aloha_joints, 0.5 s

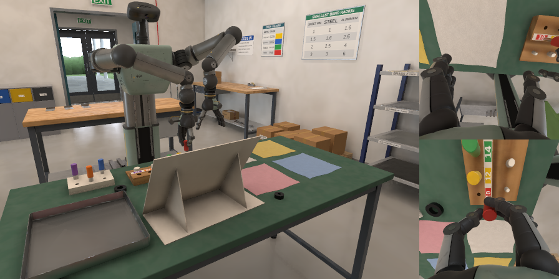R joints 96 -3 -112 84 -70 9 -7, 484 62 138, -1 -3 -100, -100 -8 2, 18, tips 0 -17 145, 23 1 145, 0 18 147, -23 78 145. L joints 124 40 -138 126 -55 7 -102, 427 230 195, 0 0 -100, 0 -100 0, 126, tips 0 76 145, 23 -74 147, 0 -74 147, -23 -74 147. Torso joints 830. Base. Camera 1600 -456 537, -82 48 -30, 50 86 0
[2.159, 0.692, -2.415, 2.204, -0.967, 0.115, -1.785, 1.00, 0.000, 0.076, 0.145, 0.023, -0.074, 0.147, 0.000, -0.074, 0.147, -0.023, -0.074, 0.147, 1.674, -0.051, -1.960, 1.469, -1.215, 0.151, -0.126, 0.14, 0.000, -0.017, 0.145, 0.023, 0.001, 0.145, 0.000, 0.018, 0.147, -0.023, 0.078, 0.145, 0.830, 0.000, 0.000, 0.000]

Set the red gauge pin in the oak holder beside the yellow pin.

[2.160, 0.693, -2.415, 2.205, -0.967, 0.114, -1.785, 1.00, 0.000, 0.076, 0.145, 0.023, -0.074, 0.147, 0.000, -0.074, 0.147, -0.023, -0.074, 0.147, 1.652, -0.084, -1.981, 1.335, -1.213, 0.188, -0.159, 0.02, 0.000, -0.008, 0.142, 0.023, 0.000, 0.145, 0.000, 0.005, 0.142, -0.023, 0.078, 0.145, 0.830, 0.000, 0.000, 0.000]
